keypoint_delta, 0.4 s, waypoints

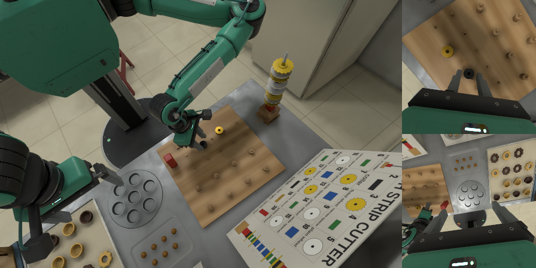R -276 410 66, 0 100 0, -82 0 -58, 110. L -84 657 287, 33 94 -7, -21 0 -98, 37. Camera 1457, -11 90 43, 99 13 0

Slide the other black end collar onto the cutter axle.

R500500500500500500500500500 L505514499500500499500500499
